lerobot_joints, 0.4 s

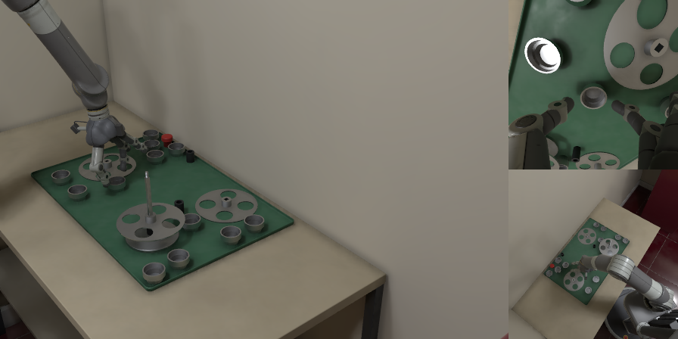R joints -46 42 -11 111 -5 26 -30, 499 285 64, 13 -5 -99, 50 86 2, 66, tips 0 -46 176, 30 125 157, 0 43 178, -30 125 157. Torso joints 841. Base. Camera 653 -1401 999, 13 86 -49, 99 -15 0
{"j1.pos": -46.0, "j2.pos": 42.2, "j3.pos": -11.3, "j4.pos": 111.3, "j5.pos": -4.9, "j6.pos": 26.4, "j7.pos": -30.2, "grip.pos": 44, "thumb_x.pos": 0.0, "thumb_y.pos": -46.3, "thumb_z.pos": 175.8, "index_x.pos": 30.3, "index_y.pos": 124.6, "index_z.pos": 156.7, "middle_x.pos": 0.0, "middle_y.pos": 43.4, "middle_z.pos": 177.9, "ring_x.pos": -30.3, "ring_y.pos": 124.6, "ring_z.pos": 157.0, "t1.pos": 840.7, "forward.pos": 0.0, "left.pos": 0.0, "turn_left.pos": 0.0}

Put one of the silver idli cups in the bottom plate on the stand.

{"j1.pos": -45.5, "j2.pos": 44.0, "j3.pos": -10.9, "j4.pos": 110.9, "j5.pos": -4.3, "j6.pos": 24.7, "j7.pos": -29.7, "grip.pos": 37, "thumb_x.pos": 0.0, "thumb_y.pos": -41.3, "thumb_z.pos": 175.8, "index_x.pos": 30.3, "index_y.pos": 124.6, "index_z.pos": 156.6, "middle_x.pos": 0.0, "middle_y.pos": 38.4, "middle_z.pos": 177.9, "ring_x.pos": -30.3, "ring_y.pos": 124.9, "ring_z.pos": 156.8, "t1.pos": 840.7, "forward.pos": 0.0, "left.pos": 0.0, "turn_left.pos": 0.0}
